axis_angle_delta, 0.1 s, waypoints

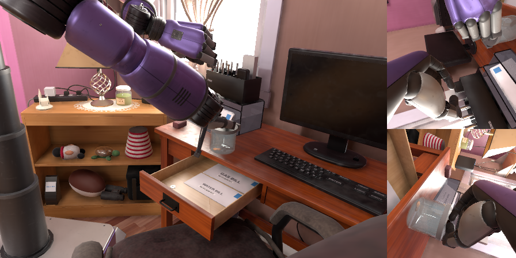R 824 186 212, 64 63 -44, -70 72 2, 0, tips 28 64 196, 31 99 199, 12 77 117, -17 73 105, -38 71 95. L 729 352 415, 48 73 -49, -84 53 -3, 6, tips 29 -59 196, 36 -106 198, 5 -76 130, -17 -70 116, -37 -69 104. Camera 792 -865 622, -8 92 -39, 99 11 4

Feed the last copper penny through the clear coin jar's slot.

right position: 0.1 0.0 -0.2; rotation: -0.51 0.86 0.01 0.9; thumb: 0.1 0.2 -0.1; index: 0.1 -0.3 -0.1; middle: 0.0 0.0 0.2; ring: 0.0 0.0 0.1; little: 0.1 0.0 0.0
left position: 0.1 0.0 -0.1; thumb: 0.0 0.0 0.0; index: 0.0 0.0 0.0; middle: 0.0 0.0 0.0; ring: 0.0 0.0 0.0; little: 0.0 0.0 0.0
